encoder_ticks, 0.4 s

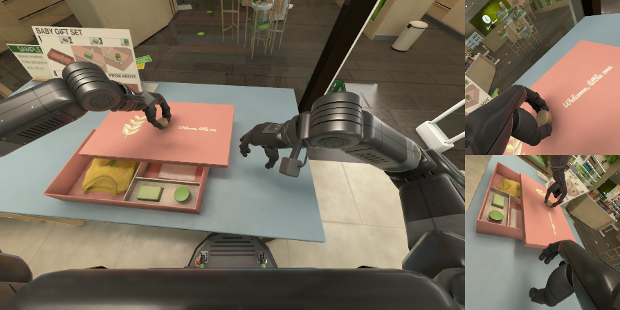R joints 64 42 -51 139 66 -86 32, 340 -70 143, 0 1 -100, 61 79 1, 56, tips 15 11 124, 23 82 125, 6 82 125, -10 40 66, -22 39 60. L joints 86 64 -77 118 64 -67 44, 490 236 134, 0 -2 -100, -97 24 -1, 23, tips 15 -27 124, 23 -65 126, 6 -66 125, -10 -43 56, -22 -42 51. Torso joints 240. Base. Head 0 52. Camera 110 0 517, 54 0 -84, 0 -100 0
2776,2528,1464,3630,2797,1069,2410,56,15,11,124,23,82,125,6,82,125,-10,40,66,-22,39,60,3023,2775,1175,3390,2779,1285,2548,23,15,-27,124,23,-65,126,6,-66,125,-10,-43,56,-22,-42,51,240,0,0,2048,2047,2640

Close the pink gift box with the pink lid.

2776,2528,1464,3630,2796,1069,2410,57,15,11,124,23,82,125,6,82,125,-10,41,67,-21,39,60,3007,2878,1188,3457,2809,1310,2514,9,18,-54,114,21,-49,121,6,-54,120,-10,-44,56,-22,-42,51,240,0,0,2048,2047,2640
